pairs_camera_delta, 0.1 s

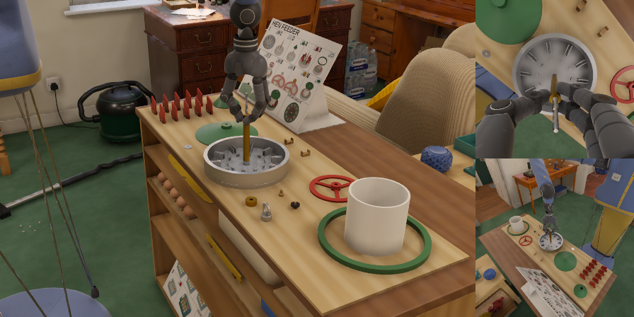R 22 -112 1408, 1 89 45, 92 17 -36, 5, tips 0 -18 176, 15 11 178, -15 8 177. Base. Camera 706, -1 -89 -46

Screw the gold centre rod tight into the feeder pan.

position x=+1 y=+0 z=-1 rotation rx=+0.2 ry=+21.7 rz=+10.9 grip=-5 thumb thumb_x=+0 thumb_y=+12 thumb_z=-5 index index_x=+0 index_y=-11 index_z=-5 middle middle_x=+0 middle_y=-7 middle_z=-3 | base forward=+0 left=+0 turn_left=+0.0
